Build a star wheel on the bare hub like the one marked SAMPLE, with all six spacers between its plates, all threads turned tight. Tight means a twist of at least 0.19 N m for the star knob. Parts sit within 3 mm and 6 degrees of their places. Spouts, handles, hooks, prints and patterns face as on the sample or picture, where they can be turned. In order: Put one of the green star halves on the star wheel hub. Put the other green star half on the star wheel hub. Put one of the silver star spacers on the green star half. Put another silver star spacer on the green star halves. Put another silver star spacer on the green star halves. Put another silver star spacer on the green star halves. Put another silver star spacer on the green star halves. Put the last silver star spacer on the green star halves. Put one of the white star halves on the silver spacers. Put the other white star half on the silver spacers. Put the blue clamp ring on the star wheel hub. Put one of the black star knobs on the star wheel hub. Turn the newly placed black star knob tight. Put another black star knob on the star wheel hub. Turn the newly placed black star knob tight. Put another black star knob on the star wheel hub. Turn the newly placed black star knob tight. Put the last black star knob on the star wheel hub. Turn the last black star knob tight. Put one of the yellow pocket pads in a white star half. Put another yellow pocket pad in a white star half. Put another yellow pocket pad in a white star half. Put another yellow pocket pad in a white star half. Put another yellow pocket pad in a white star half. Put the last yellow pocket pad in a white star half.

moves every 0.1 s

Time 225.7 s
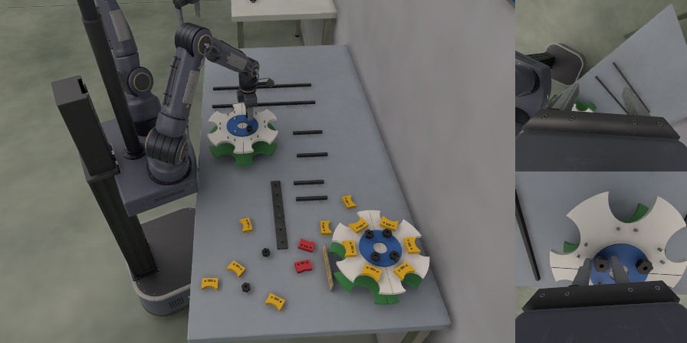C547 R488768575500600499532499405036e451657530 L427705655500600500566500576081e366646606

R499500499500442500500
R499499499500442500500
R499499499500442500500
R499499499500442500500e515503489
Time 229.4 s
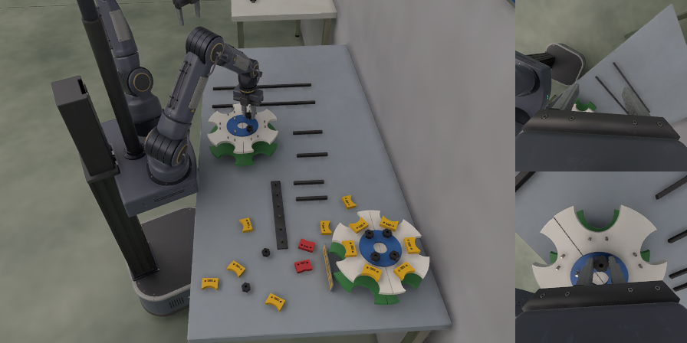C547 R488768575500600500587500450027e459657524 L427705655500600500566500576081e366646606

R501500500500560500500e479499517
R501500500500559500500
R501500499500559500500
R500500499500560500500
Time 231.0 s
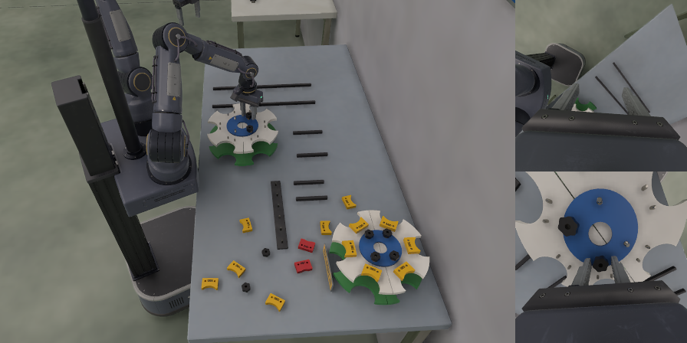C547 R487768575500600500412500548037e428666549 L427705655500600500566500576081e366646606

hold
hold
hold
R500499498500477500500
R500499498500453500500
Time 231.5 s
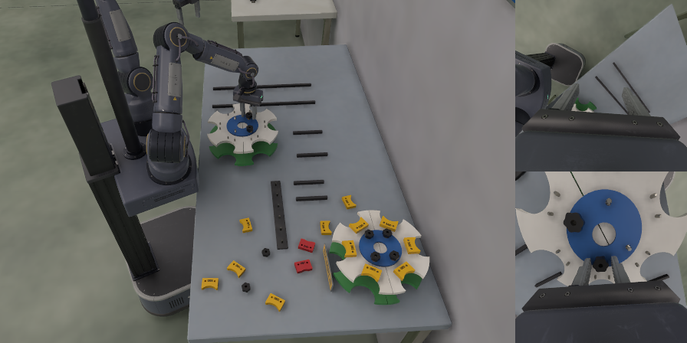C547 R488768575500600500403500526037e429665548 L427705655500600500566500576081e366646606

R501499498500445500500
R501499499500445500500
R500499499500444500500
R500499499500444500500
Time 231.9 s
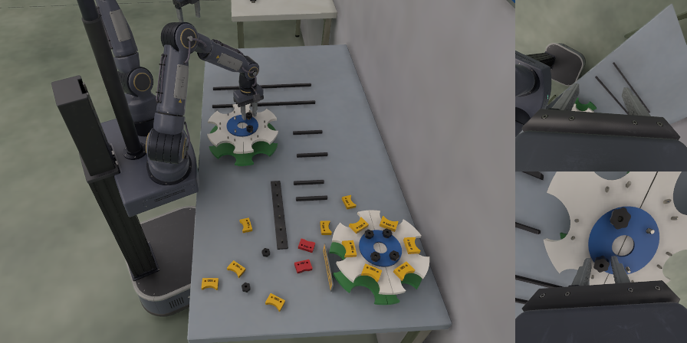C547 R488768575500600499417499445037e437660541 L427705655500600500566500576081e366646606

R500500499500445500500
R500500500500445500500
R500499499500445500500e517496488
R500499499500445500500
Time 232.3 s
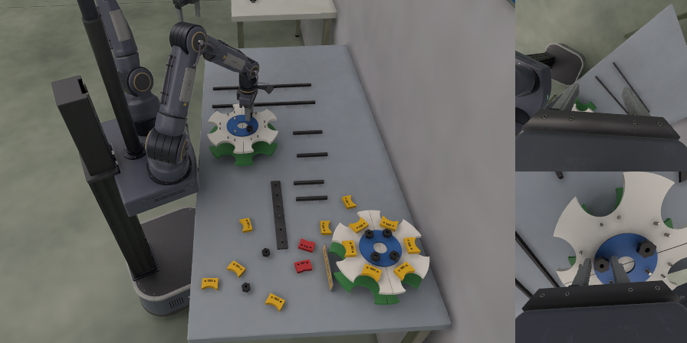C547 R488768575501600499486499401037e445658535 L427705655500600500566500576081e366646606

R499500499500446500500
R499499500500446501500
R499499499500445500500
R499499499500445500500
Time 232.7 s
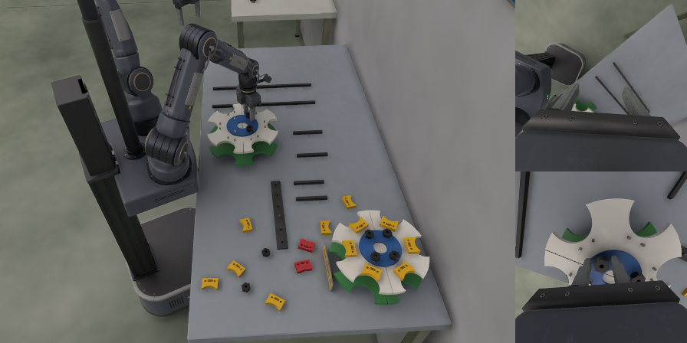C547 R488768575501600500564499423037e453657528 L427705655500600500566500576081e366646606

R499499499500445500500
R500499499500445500500
R499500499500445500500
R499500499500446500478
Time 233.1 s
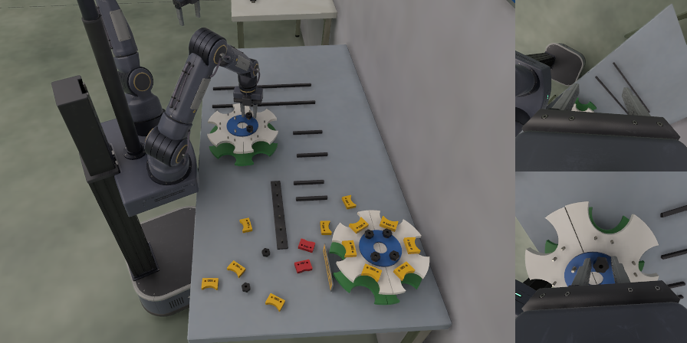C547 R488768575500600500600500496037e461658523 L427705655500600500566500576081e366646606

R499499499500444500500e514504490
R499499499500449500500
R499499499500468500500
hold
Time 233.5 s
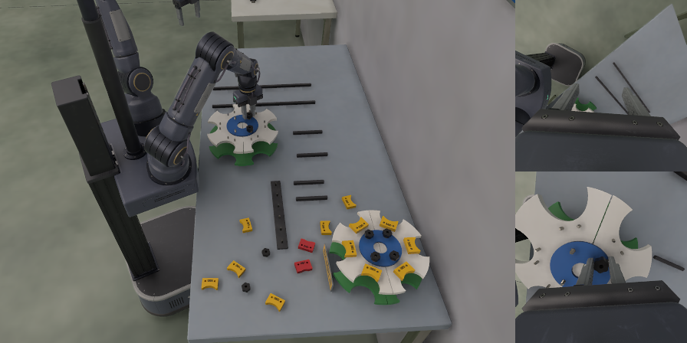C547 R487768575500600500585500553026e466659519 L427705655500600500566500576081e366646606

hold
hold
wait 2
R501500499501524500500
R501500499501547500500
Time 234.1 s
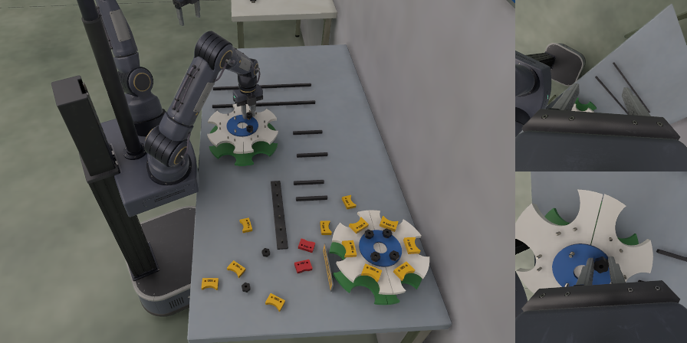C547 R487768575500600500595500531026e465659520 L427705655500600500566500576081e366646606

R501500499501556500500
R501500499500555500500
R500500498500555500500
R500500498500554499500
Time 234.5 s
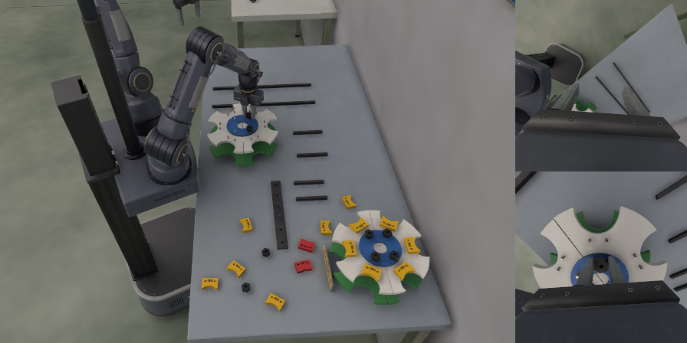C547 R488768575500600500587500451026e459658524 L427705655500600500566500576081e366646606

R500500498500555499500
R500500498500556500500
R499500498500555500500e479501516
R499500498500555500500
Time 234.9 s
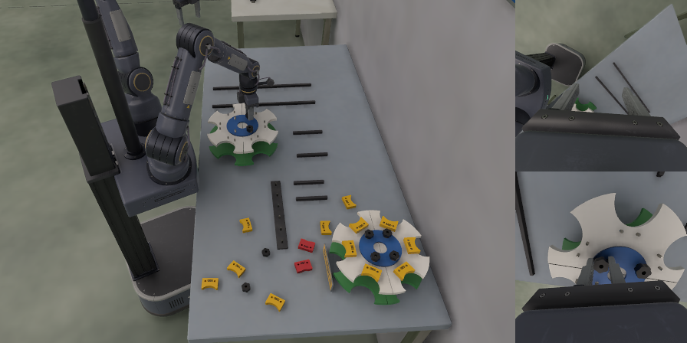C547 R488768575500600500520500402026e451657530 L427705655500600500566500576081e366646606

R499500498500555500500
R499500499500554500500
R498500499500554500500
R498500499500555500500
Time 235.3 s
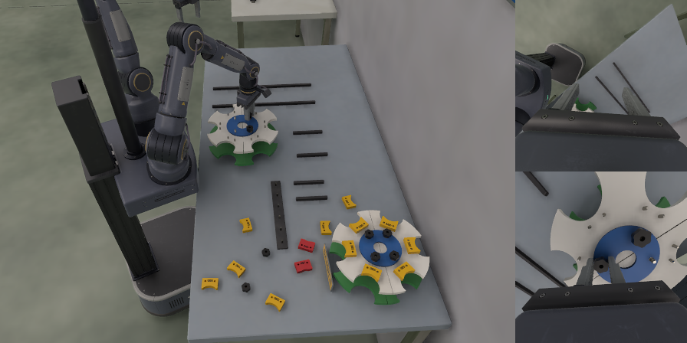C547 R488768574500600500442500419026e443659536 L427705655500600500566500576081e366646606

R498500499500554500500
R498500500500553500500
R499499499500498500500
hold
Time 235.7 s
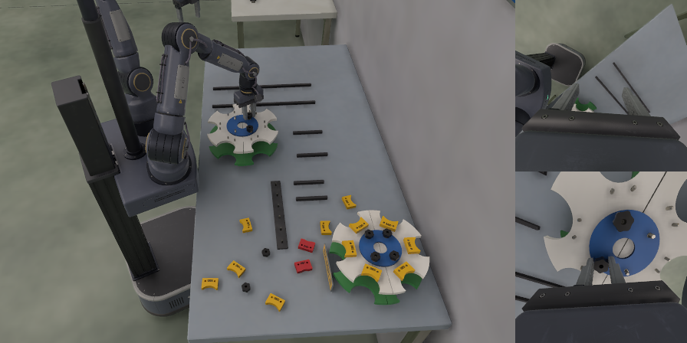C547 R488768574500600500419500442026e438660540 L427705655500600500566500576081e366646606

hold
hold
hold
R499499499500508500500
R499499499500516500500
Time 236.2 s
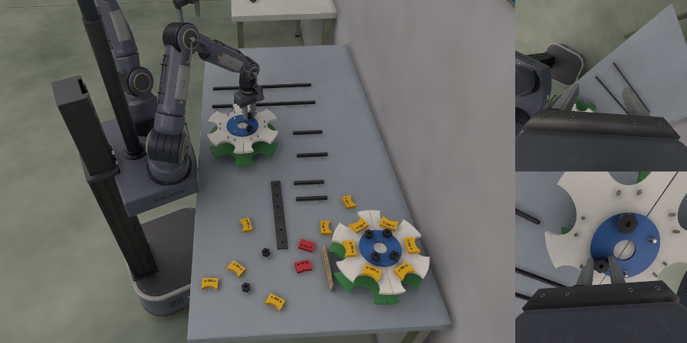C547 R488768574500600500418499443026e439660540 L427705655500600500566500576081e366646606

R499499499500513500500
hold
hold
R499499499501502500511
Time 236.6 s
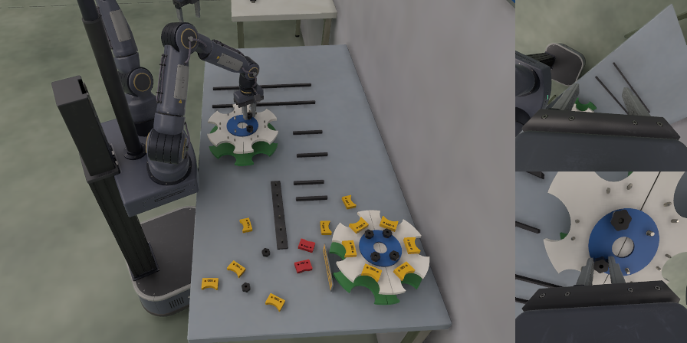C547 R488768574500600500412499452026e438660541 L427705655500600500566500576081e366646606

hold
R499499499500501500500
hold
hold
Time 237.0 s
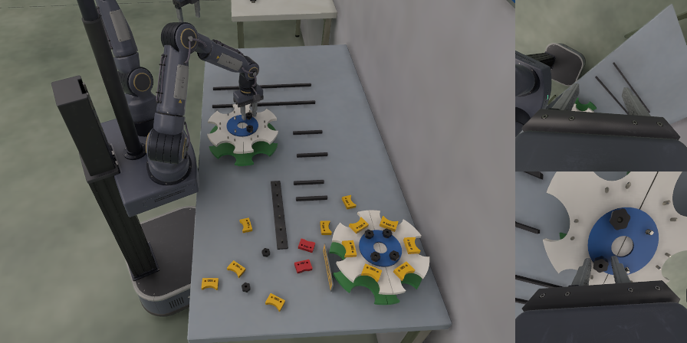C547 R488768574500600500411499454037e437660541 L427705655500600500566500576081e366646606

hold
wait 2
R500490499
R500481496500499500504
R502477481500496500500
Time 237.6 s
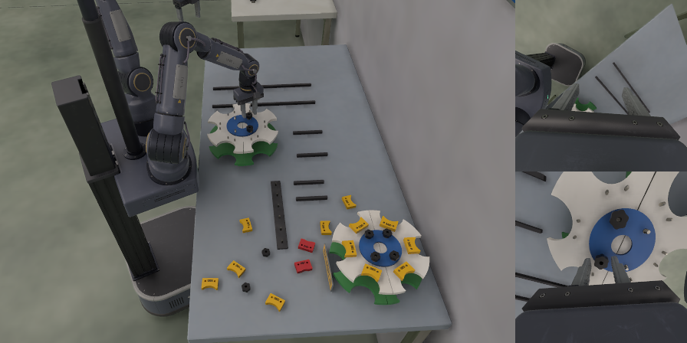C547 R488764574500600500412499453037e436658539 L427705655500600500566500576081e366646606

R504478464501492500500
R505486449500489500500
R506497440500487500500
R507503436500486500500
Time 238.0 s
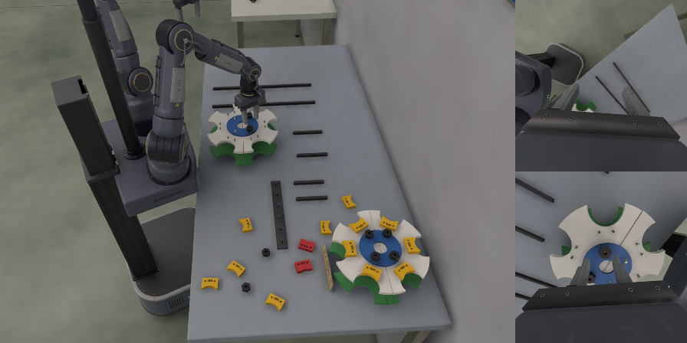C547 R490758554500600500420500440041e438650523 L427705655500600500566500576081e366646606

R507505436500486500500
R507507437499485500500
R507509436499485500500
R506510436500486500500
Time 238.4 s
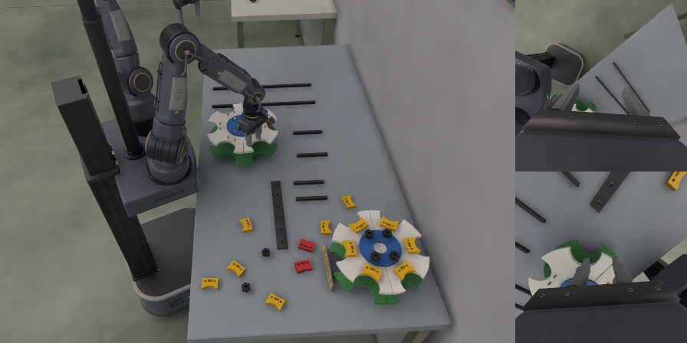C547 R493762526499600500436500424041e445646505 L427705655500600500566500576081e366646606

R506511437500486500500
R507512437499486499500
R507512438499486499500
R507513439499486500500
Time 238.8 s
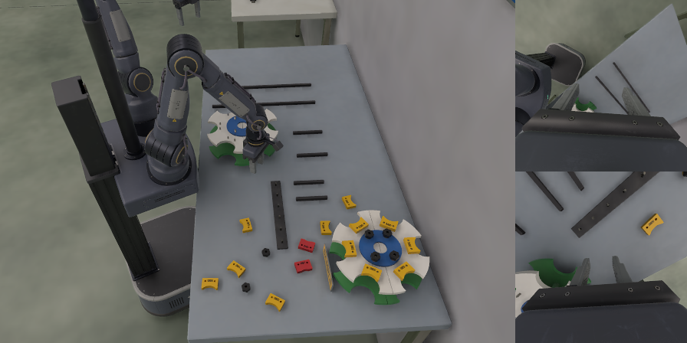C547 R496767499500600501453501412041e450646489 L427705655500600500566500576081e366646606

R507515439499486500500
R507516439500486500500
R506517437500486500500
R506517440499486500500
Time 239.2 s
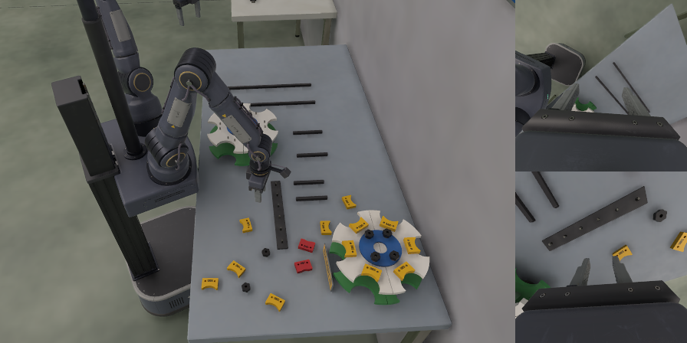C547 R499774472499600501473501404041e458650479 L427705655500600500566500576081e366646606

R506519440499486499500
R506521439500486500500
R505521441500487500500
R504522447499488500500
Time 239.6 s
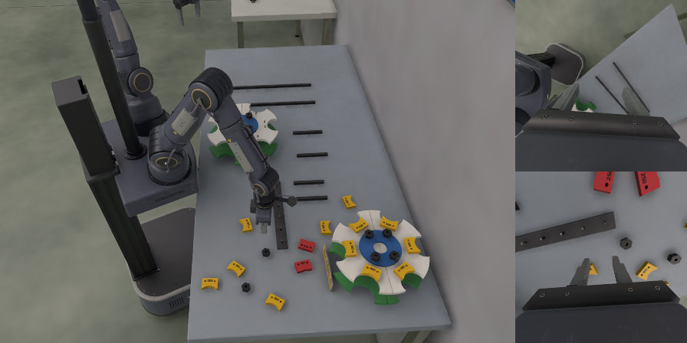C547 R502783446499600501493501400041e468658468 L427705655500600500566500576081e366646606

R503520456499490499500
R501518472500494499500
R500514488500498500500
R499508497
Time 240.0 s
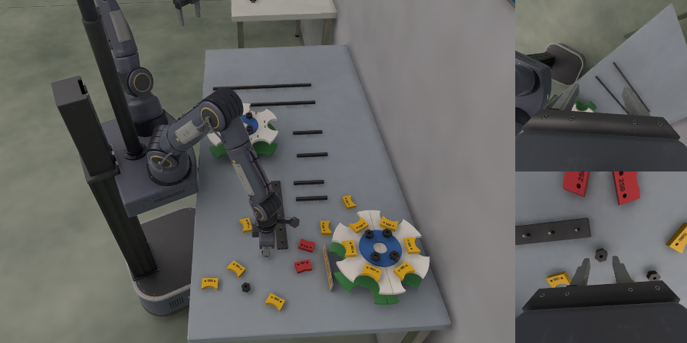C547 R503792433499600501503501400041e474665459 L427705654500600500566500576081e366646606

hold
R499499500
hold
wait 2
R498499501
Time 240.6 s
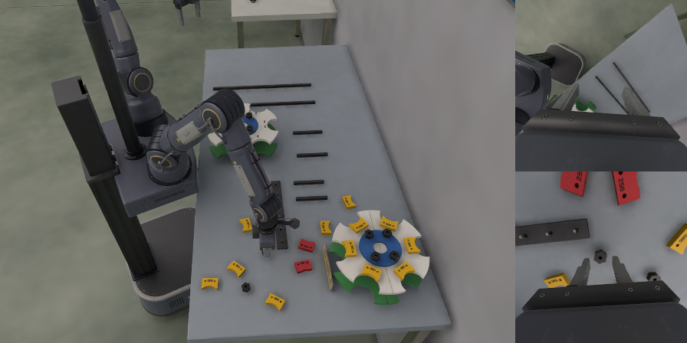C547 R503792433499600500503500400041e475666459 L427705655499600500566500576081e366646606

hold
hold
hold
R499504500500500499500
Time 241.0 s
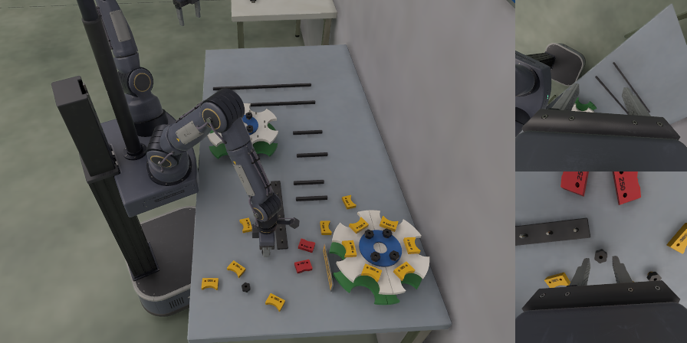C547 R503792433499600500503500400041e475666459 L427705655499600500566500576081e366646606

R499509501
R499514500
R499516500500501500500
R499513500
